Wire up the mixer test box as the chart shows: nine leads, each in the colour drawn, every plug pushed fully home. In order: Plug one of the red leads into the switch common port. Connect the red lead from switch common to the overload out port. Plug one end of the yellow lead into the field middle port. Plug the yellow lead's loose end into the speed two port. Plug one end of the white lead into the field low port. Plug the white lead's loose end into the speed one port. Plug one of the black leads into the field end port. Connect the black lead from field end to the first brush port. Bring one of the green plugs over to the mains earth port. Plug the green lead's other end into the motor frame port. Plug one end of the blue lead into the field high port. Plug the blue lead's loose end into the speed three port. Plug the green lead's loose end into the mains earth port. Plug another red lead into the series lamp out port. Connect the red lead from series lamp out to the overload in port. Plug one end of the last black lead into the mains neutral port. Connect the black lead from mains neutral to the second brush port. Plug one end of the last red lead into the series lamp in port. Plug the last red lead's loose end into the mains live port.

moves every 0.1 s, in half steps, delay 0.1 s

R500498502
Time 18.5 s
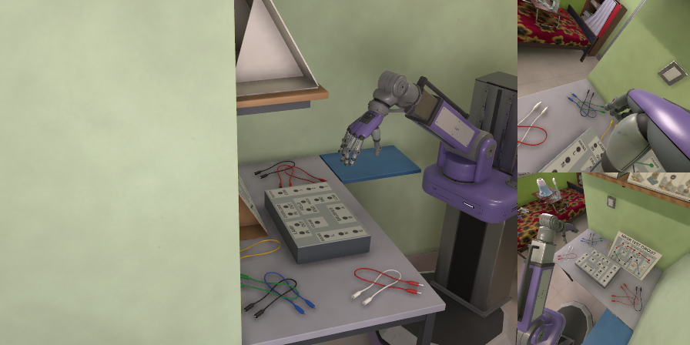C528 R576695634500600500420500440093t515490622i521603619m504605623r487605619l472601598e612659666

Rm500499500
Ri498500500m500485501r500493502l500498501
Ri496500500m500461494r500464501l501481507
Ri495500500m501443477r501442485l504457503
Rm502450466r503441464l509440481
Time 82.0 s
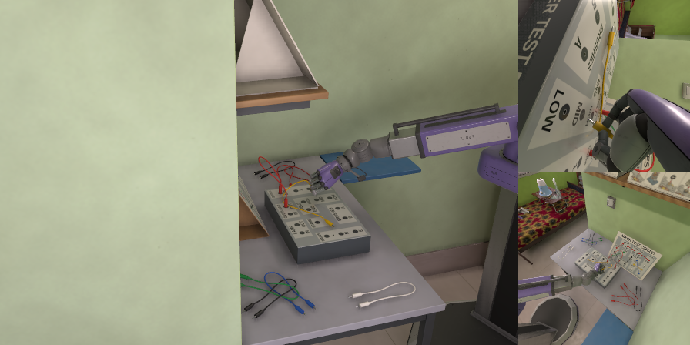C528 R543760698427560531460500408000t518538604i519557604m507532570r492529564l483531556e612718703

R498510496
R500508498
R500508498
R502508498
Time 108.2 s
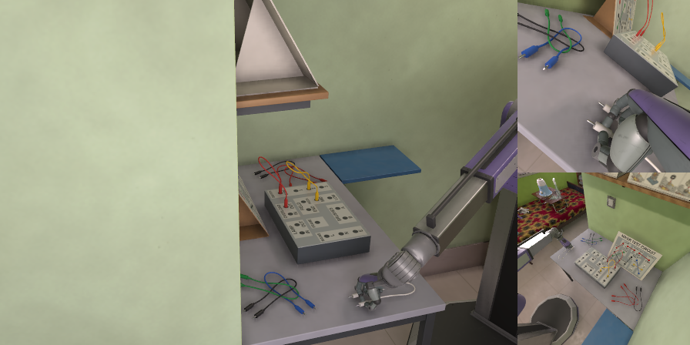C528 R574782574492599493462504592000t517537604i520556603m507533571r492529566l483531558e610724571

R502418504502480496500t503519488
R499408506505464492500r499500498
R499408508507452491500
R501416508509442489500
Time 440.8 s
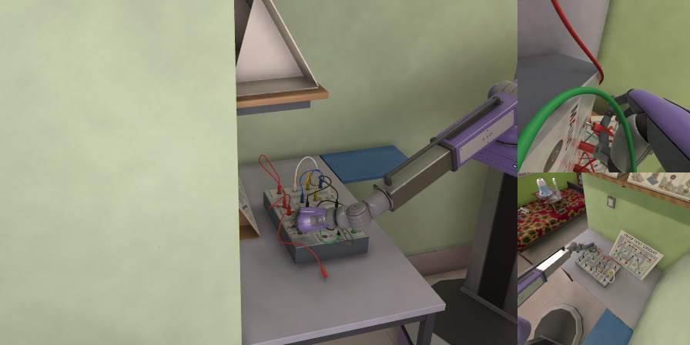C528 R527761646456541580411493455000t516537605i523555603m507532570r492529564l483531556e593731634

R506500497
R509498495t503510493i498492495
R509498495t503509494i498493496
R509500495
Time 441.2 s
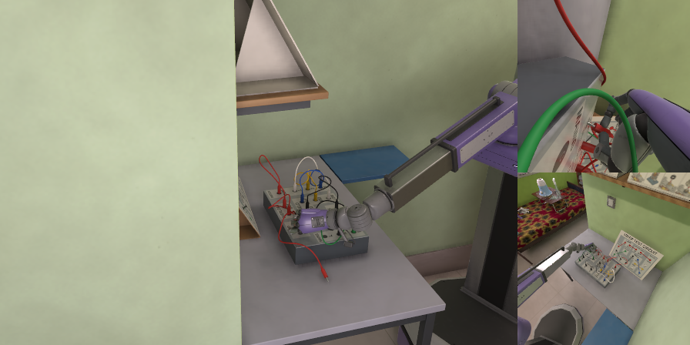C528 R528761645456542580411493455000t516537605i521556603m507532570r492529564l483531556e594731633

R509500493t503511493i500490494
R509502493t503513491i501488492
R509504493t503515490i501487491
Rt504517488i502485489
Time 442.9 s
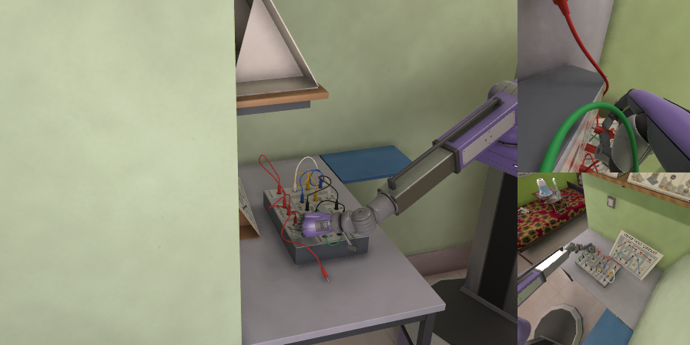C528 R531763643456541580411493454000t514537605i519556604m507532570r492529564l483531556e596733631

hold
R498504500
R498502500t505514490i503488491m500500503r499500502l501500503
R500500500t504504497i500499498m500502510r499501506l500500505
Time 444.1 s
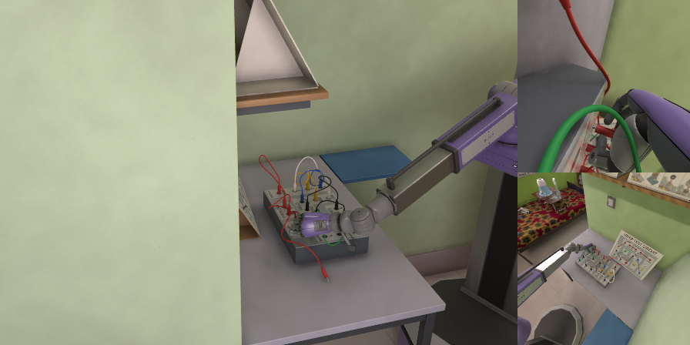C528 R530763644456541580411493454005t518531604i518565605m506536586r491531578l482532570e595732632

hold
Rt500501500i500499500
Rt500505500i500496499
hold
Ri500496500
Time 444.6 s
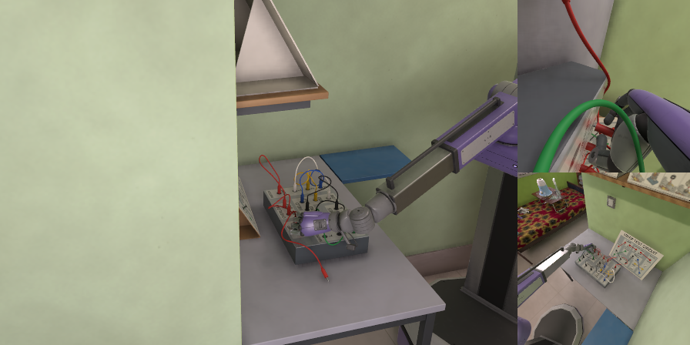C528 R529763645456541580411493454001t518533604i518563604m506536586r491531578l482532570e595732632

Rt500499500i501496500
Rt500497500i501496500
hold
Rt500502499i500498499r500500499
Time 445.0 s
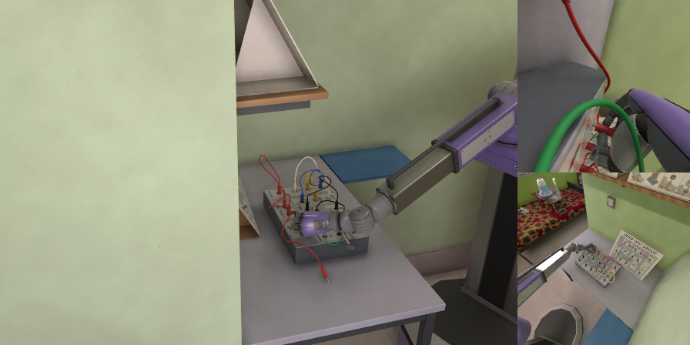C528 R530763645456541580411493454000t518533604i519559604m506536586r491531578l482532570e595732632

Rt500506498i500496497m500499497r500499496l501499498
Rt500508497i501494496m500498496l501499496
Ri501494496m500498496r500499496l502499496
Ri501494497m500498496r500499496l502499496
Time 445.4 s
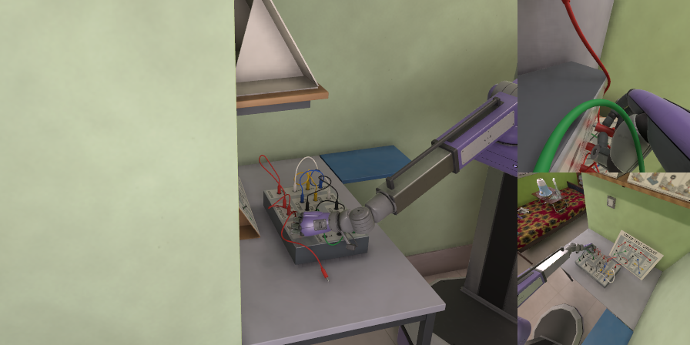C528 R529763645456541580411493454000t518536603i519558603m506535583r492530575l483531566e595732632

Rt500506498m500498496r500499496l501500496
Rt501506497m500499496r500499496l501499496
Rt501506497i502493496m500499496r500499496l501499496
R500498502m500499496r500499496l500500497
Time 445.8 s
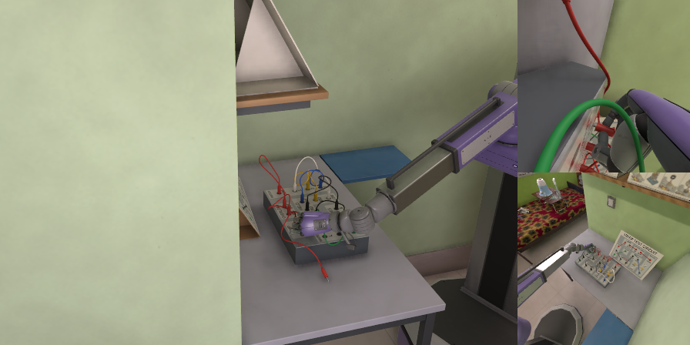C528 R530763645456541580411493454000t518536604i519558604m506533578r492529571l484530561e595732632

Rm500499496r500499496
Rm501499496r500499496l500501498
hold
Rm500500497r500500497
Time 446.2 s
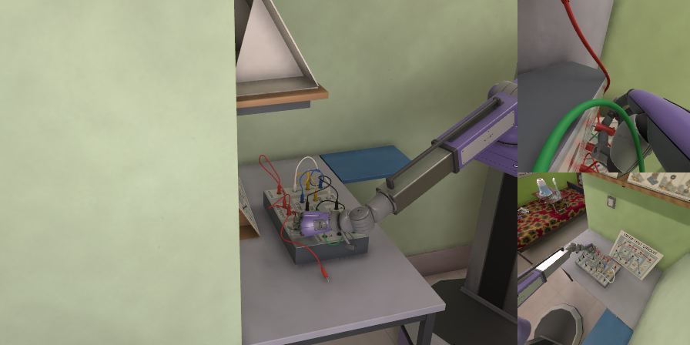C528 R529763645456541580411493454000t518536604i520558604m507532573r492528567l483531558e595732632

R502500500t501511494i501488493r500501498l500500501
R502502498t502517489i502483488m500501499
R502506498t502518488i503483487r500501498l501500501
R502508498i504483487m500500499r500500497l501500500
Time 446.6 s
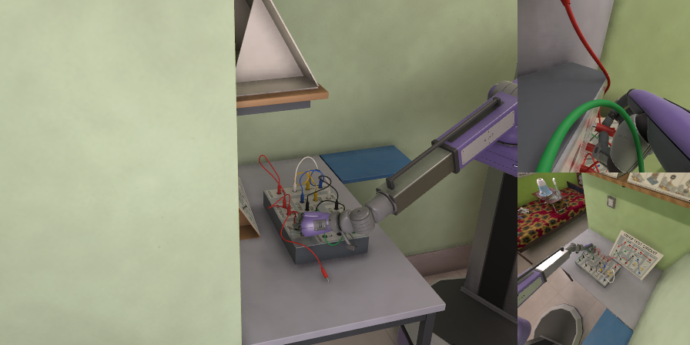C528 R530763644456541580411493454000t516537603i519557603m507532571r492529566l483531558e595733632

R502510500m500500499
R502512502
R502514502
R502516502
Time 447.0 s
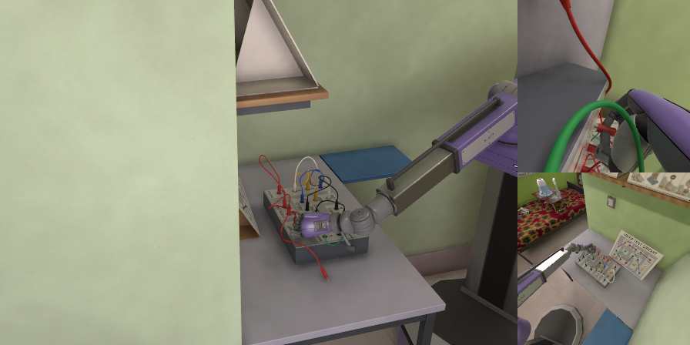C528 R530764644456542579411493454000t514538603i519557604m507532570r492528565l483531557e595733632

R502518502
hold
hold
hold
R500514502
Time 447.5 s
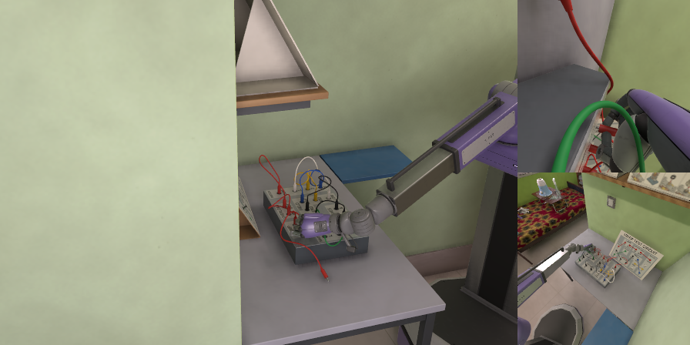C528 R530764644456542579411492455000t513538602i519558604m507532570r492528565l483531557e595734632

R498516504
hold
hold
R500516502
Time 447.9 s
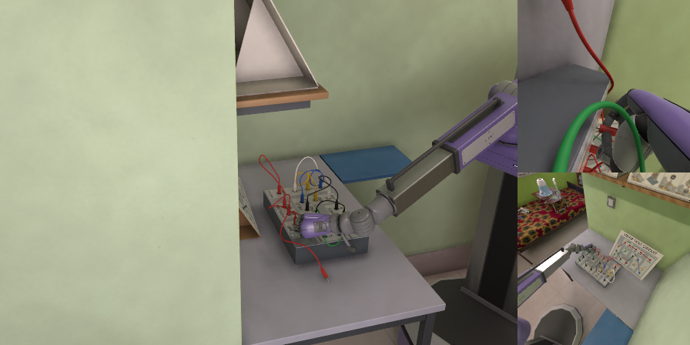C528 R530764644456542579411492454000t513538602i519558603m507532570r492528565l483531557e595734632

hold
R500516504
R501516506
hold
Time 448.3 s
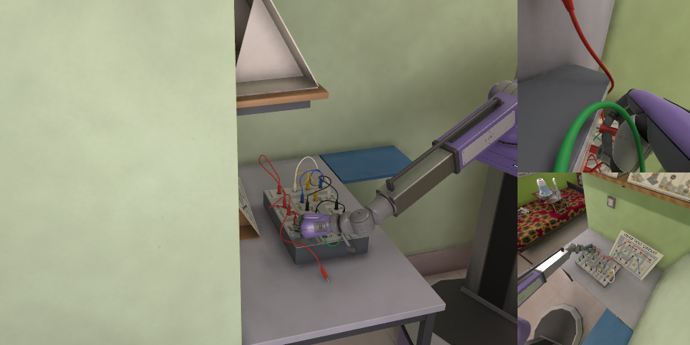C528 R530765644456542579411492454000t513539602i519558603m507532570r492528565l483531557e595734632

hold
hold
R499516506
R499518506
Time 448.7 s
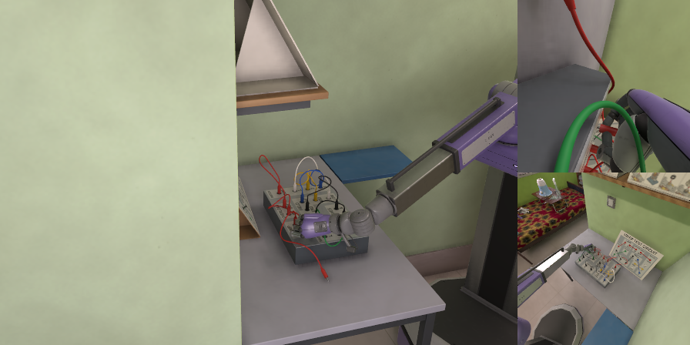C528 R530765644456542579411492454000t513539602i519558603m507532570r492528565l483531557e595734632

hold
hold
R501508506t506516491i504483488
R501504506t506510496i503488492m500500503r499501502l500500502
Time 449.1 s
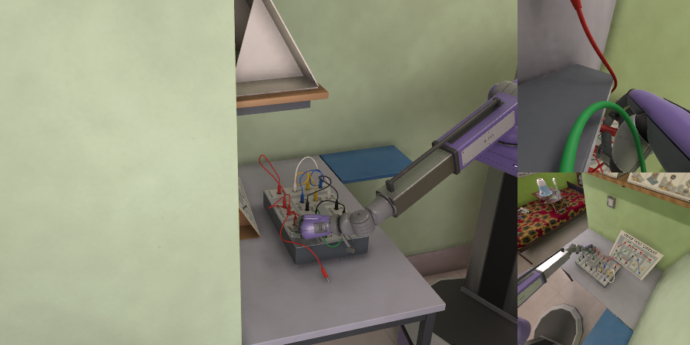C528 R530766644456542579411493454000t513539602i519558603m507532570r492528564l483531557e595735632

Rt504500500i500499499m500502507r500499505l500500505
R502504502t503493500i499508502m499501512r499501509l499501511
R509494487t503491501i499509502m499503512l499501508
R517480470t502491502i499509502
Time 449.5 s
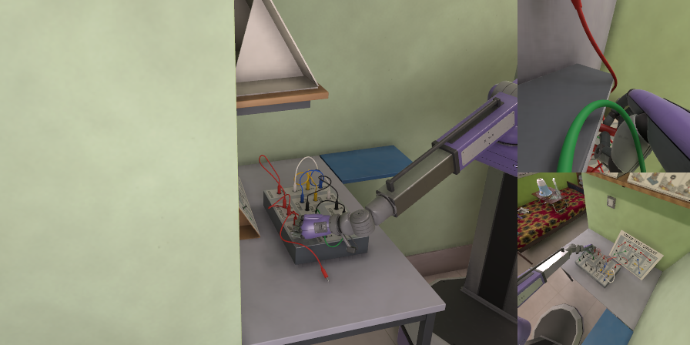C528 R530766644456542579411493455000t516534603i518563604m507533580r492529572l482531564e596734631

R527466455t501495501i499504500m500502504r500501503l500501502
R532460447i499500500m500501502r500501503l500501502
R527456453498500498500i500499500l500501502
R520454464492502495500i500499500r500501502l500500504
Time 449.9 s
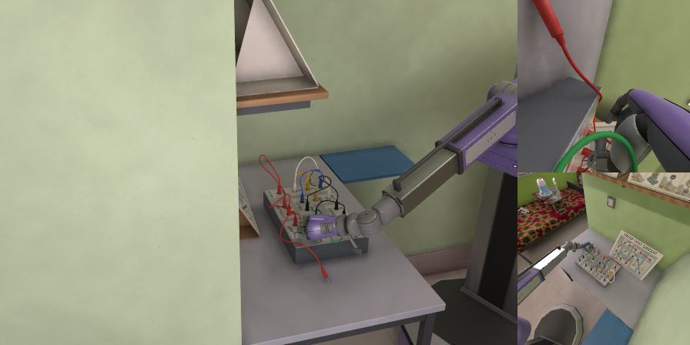C528 R535759635456542579411493454010t518528604i517568605m506536586r491530577l482532568e601728623

R516450464481508490500
R517448454470512483500t500501500l500500501
R516458447460514478500l501500501
R514470447452516477500
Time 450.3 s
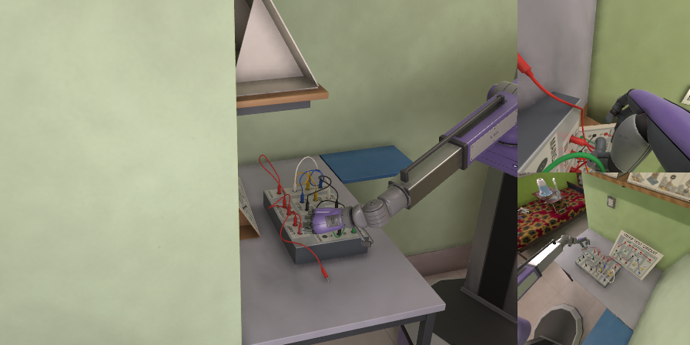C528 R540750624467561572408495462009t518528604i517568606m506536586r491531578l482532570e600712617

R512482449448516476500
R509492453448516478500
R506504462452516481500
R503512472457516485500
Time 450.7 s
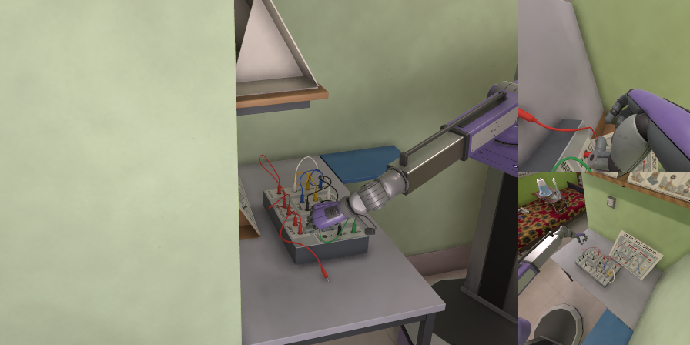C528 R542749613485586549403498474009t518528604i517568606m506536586r491531579l482532571e595701615

R502522482467512488500
R503526492479508494500
R502520498488504497500
hold
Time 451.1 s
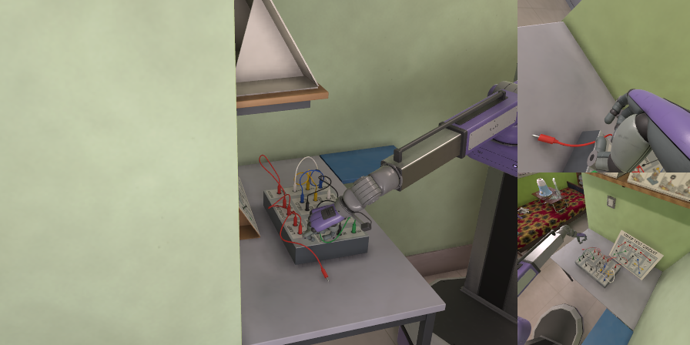C528 R543754610493594534402500481009t518528604i517568606m506536586r491531579l482532571e592702617

hold
hold
R504492502500494500500
R508490503500488498500
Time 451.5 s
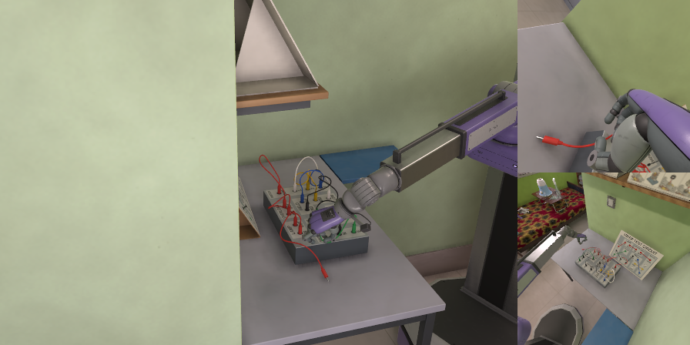C528 R543754609493594534402500479009t518528604i517568606m506536586r491531579l482532571e593702617

R512516501500482498500
R516550500500478498500
R518570498500478498500
R516568500500480496500
